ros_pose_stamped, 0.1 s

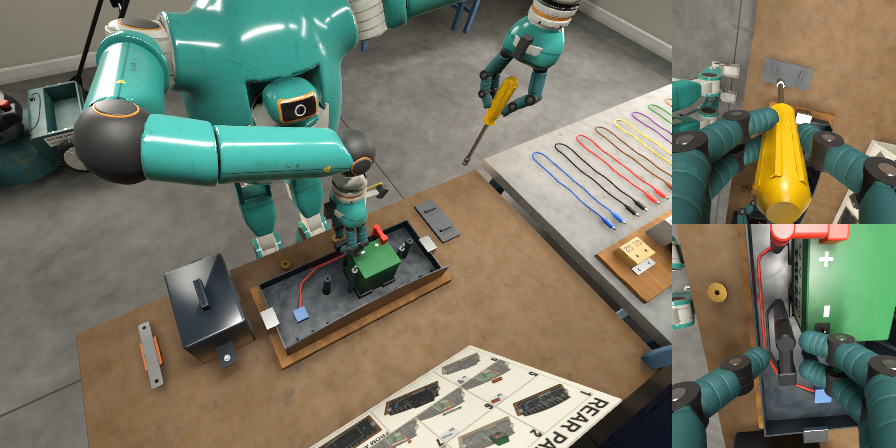R 413 -9 145, 7 0 -100, 100 2 7, 20, tips 0 -19 145, 12 19 146, -12 18 146. L 391 318 364, 0 0 -100, 99 16 0, 13, tips 0 16 145, 12 -12 145, -12 -16 146. Base. Camera 704 -227 742, -46 31 -83, 47 88 6
right_pose: {position: {x: 0.4127, y: -0.0092, z: 0.1452}, orientation: {x: 0.700, y: 0.714, z: 0.023, w: 0.025}}
right_gripper: {position: 0.0204}
right_thumb: {thumb_x: 0.0000, thumb_y: -0.0190, thumb_z: 0.1452}
right_index: {index_x: 0.0115, index_y: 0.0187, index_z: 0.1463}
right_middle: {middle_x: -0.0115, middle_y: 0.0184, middle_z: 0.1464}
left_pose: {position: {x: 0.3906, y: 0.3178, z: 0.3641}, orientation: {x: 0.646, y: 0.763, z: -0.001, w: 0.000}}
left_gripper: {position: 0.0130}
left_thumb: {thumb_x: 0.0000, thumb_y: 0.0160, thumb_z: 0.1449}
left_index: {index_x: 0.0115, index_y: -0.0118, index_z: 0.1447}
left_middle: {middle_x: -0.0115, middle_y: -0.0164, middle_z: 0.1455}
base: {forward: 0.0000, left: 0.0000, turn_left: 0.000}

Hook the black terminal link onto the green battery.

right_pose: {position: {x: 0.4125, y: -0.0092, z: 0.1451}, orientation: {x: 0.699, y: 0.714, z: 0.023, w: 0.024}}
right_gripper: {position: 0.0129}
right_thumb: {thumb_x: 0.0000, thumb_y: -0.0146, thumb_z: 0.1452}
right_index: {index_x: 0.0115, index_y: 0.0142, index_z: 0.1464}
right_middle: {middle_x: -0.0115, middle_y: 0.0135, middle_z: 0.1464}
left_pose: {position: {x: 0.3906, y: 0.3177, z: 0.3643}, orientation: {x: 0.646, y: 0.763, z: -0.001, w: 0.000}}
left_gripper: {position: 0.0000}
left_thumb: {thumb_x: 0.0000, thumb_y: -0.0039, thumb_z: 0.1359}
left_index: {index_x: 0.0115, index_y: -0.0008, index_z: 0.1397}
left_middle: {middle_x: -0.0115, middle_y: 0.0036, middle_z: 0.1365}
base: {forward: 0.0001, left: -0.0001, turn_left: 0.000}
